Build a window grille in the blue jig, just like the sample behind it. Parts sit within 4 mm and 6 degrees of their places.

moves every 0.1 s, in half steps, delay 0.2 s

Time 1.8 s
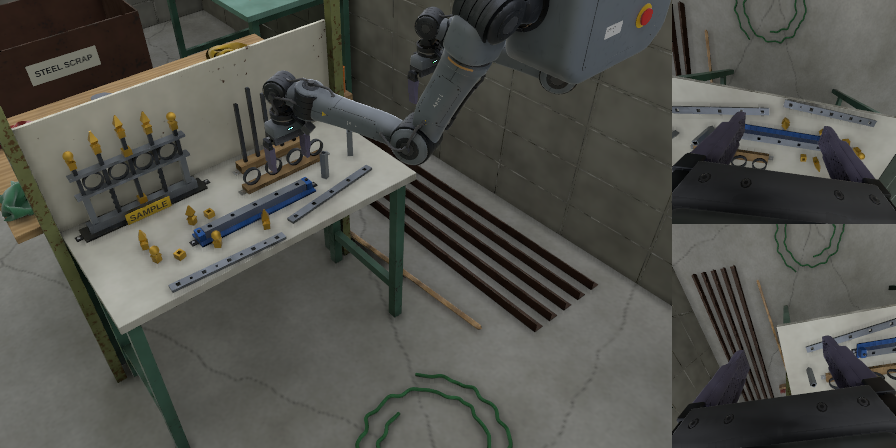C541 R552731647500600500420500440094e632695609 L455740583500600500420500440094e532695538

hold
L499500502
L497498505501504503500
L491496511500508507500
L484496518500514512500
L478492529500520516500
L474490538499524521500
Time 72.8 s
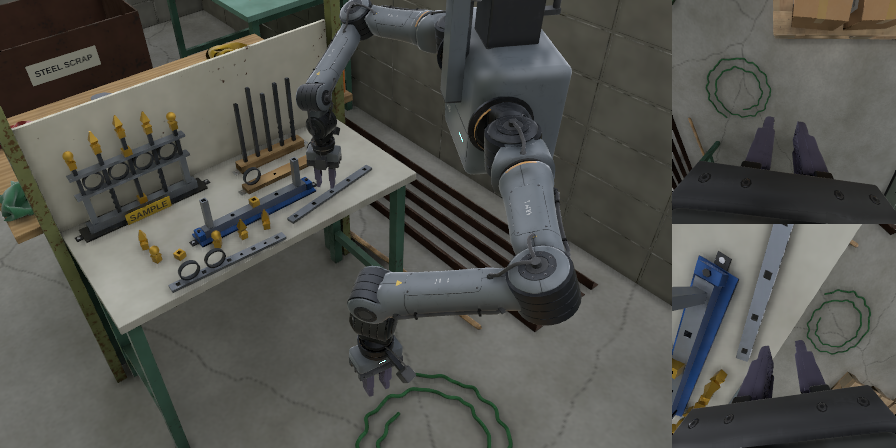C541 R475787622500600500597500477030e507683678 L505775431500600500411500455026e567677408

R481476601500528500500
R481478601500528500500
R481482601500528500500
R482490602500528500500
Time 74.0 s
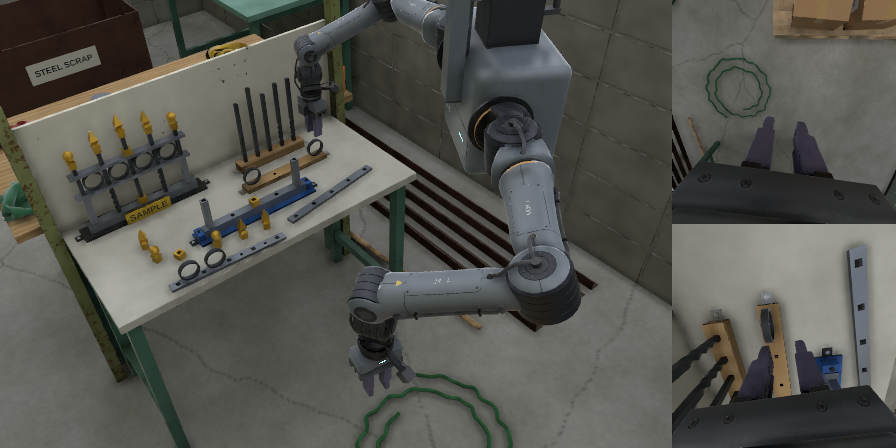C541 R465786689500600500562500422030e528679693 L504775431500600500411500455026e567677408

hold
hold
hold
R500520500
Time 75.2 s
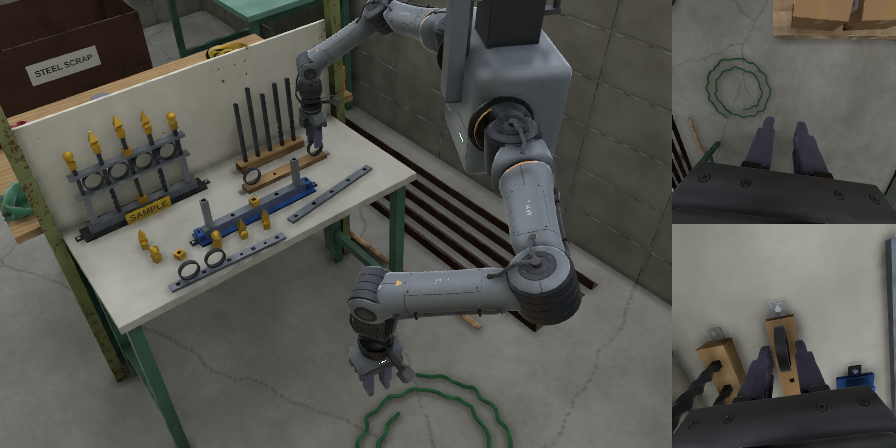C541 R464801694500600500560500420030e523686689 L505775431500600500411500455026e567677408

hold
hold
hold
hold
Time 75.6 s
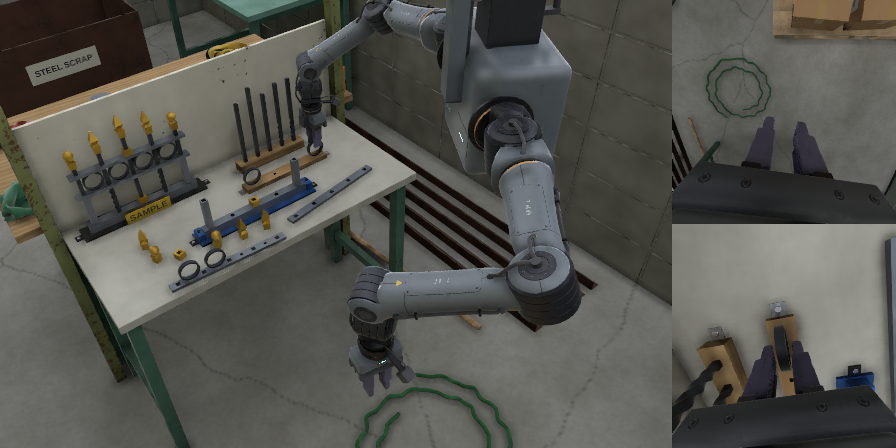C541 R464801694500600500560500420016e523686689 L505775431500600500411500455026e567677408

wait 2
R500482500
R498462499
R495446497
R488436488
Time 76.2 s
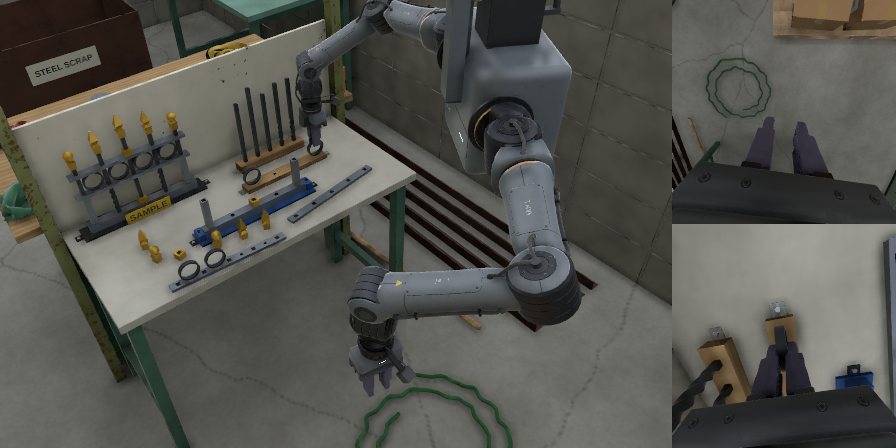C541 R464799694500600500560500420011e523685689 L505775431500600500411500455026e567677408

R475432468
R461432448e482474491
R452440433501502498500
R448448424
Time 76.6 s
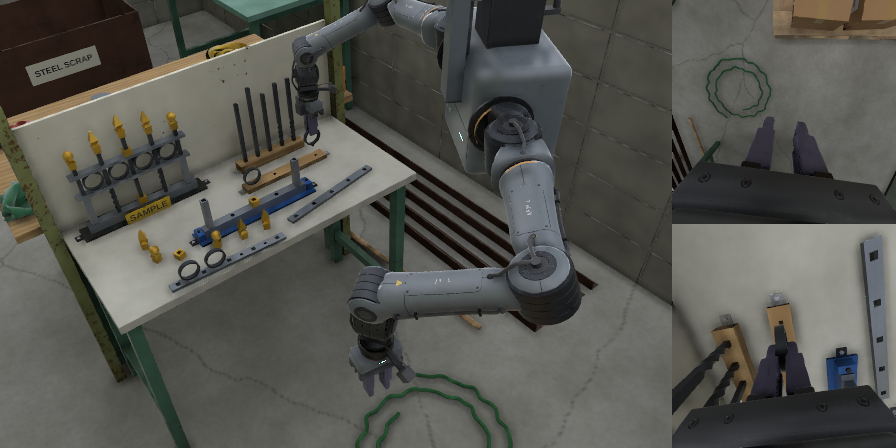C541 R461786691500600500559500420011e526680691 L505775431500600500411500455026e567677408

R449458419
R450464418
R453468412500502500500
R457472410
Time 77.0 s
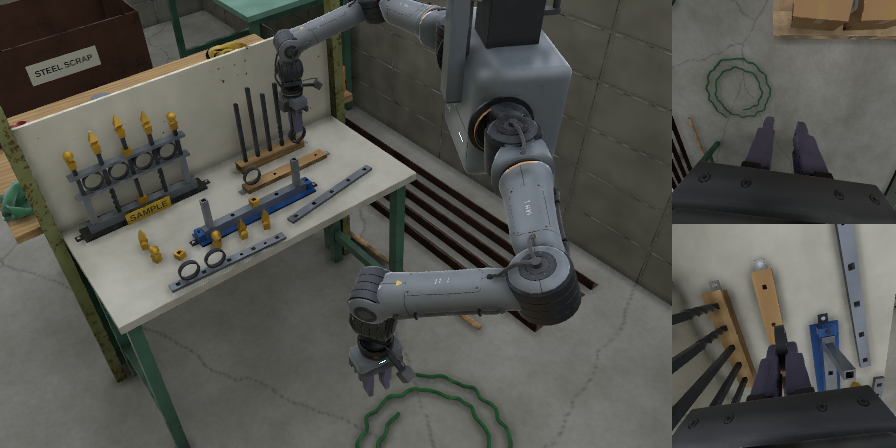C541 R450774675500600500559500419011e516677686 L504775431500600500411500455026e567677408

R461478406e449480453
R465482404e449476450
R471490402499502502500e457488452
R479500400e459492449
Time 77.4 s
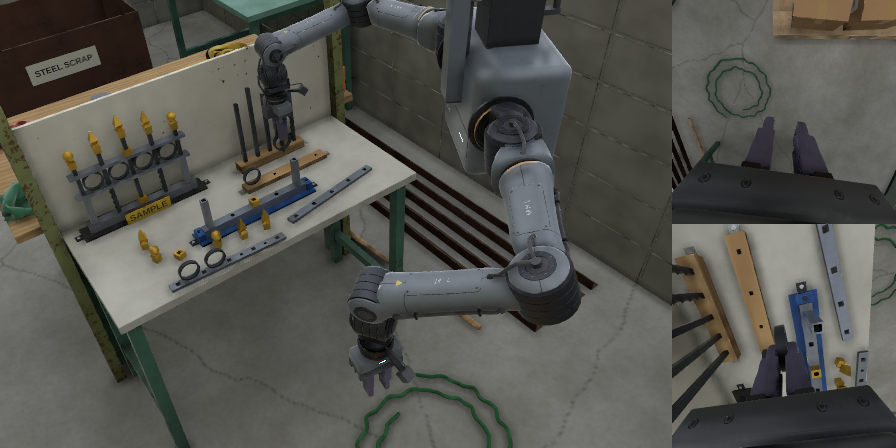C541 R440768655500600500558500419011e505674676 L505775431500600500411500455026e567676408

R483508398e457490441 Le497494501
R484516399e458500439
R488522401500502500500 Le500502500
R488526401e462522435
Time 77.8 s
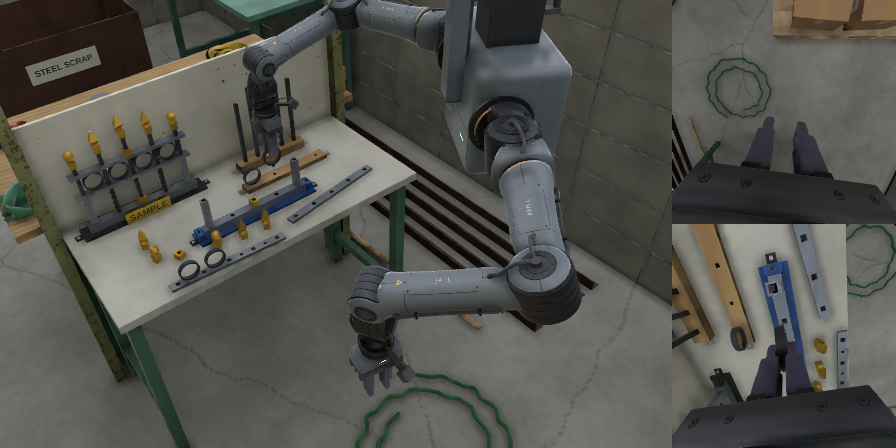C541 R434767633500600500557500418011e495671664 L505775431500600500411500455026e567676408

R491534403e464522429
R487534406e470520426
R491544408500502500500
R493552411
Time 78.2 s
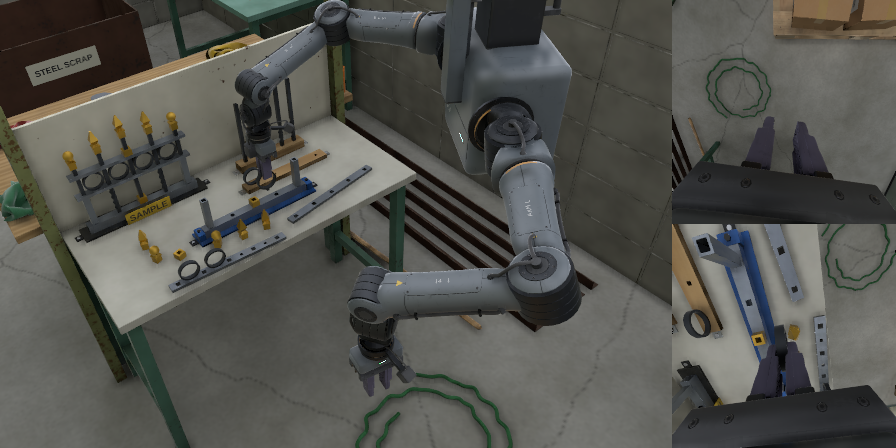C541 R432773611500600500556500417011e486675649 L505775431500600500411500455026e567677408

R494564421
R494570433
R497564456
R499552478
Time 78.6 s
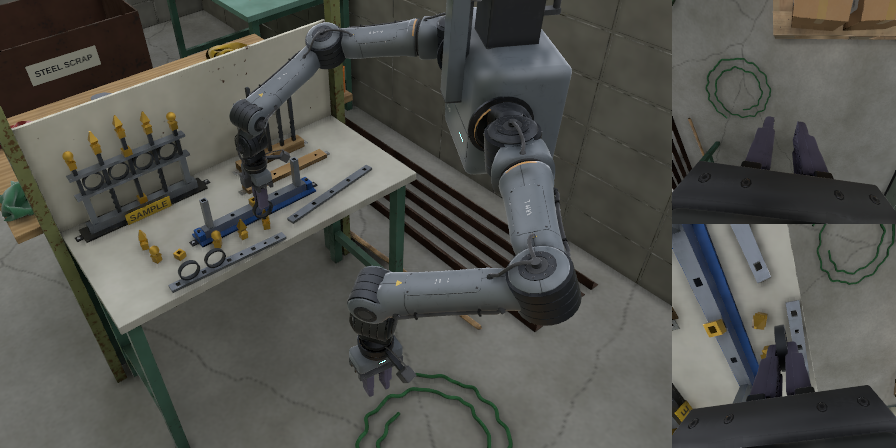C541 R429785591500600500556500417011e482684631 L505775431500600500411500455026e567677408

R499528495
hold
R499498502
hold
